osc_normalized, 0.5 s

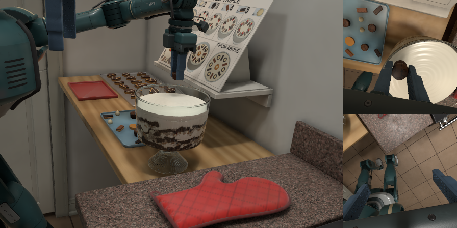R 280 -281 394, 0 1 -100, 0 -100 -1, 110. L 523 88 247, 0 0 -100, 33 -94 0, 25. Camera 391 -877 487, 12 93 -35, 99 -10 7

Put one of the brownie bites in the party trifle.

[0.000, 0.000, 0.000, 0.000, 0.000, 0.000, -1.00, 0.097, -0.142, -0.067, 0.000, 0.000, 0.000, 0.55]
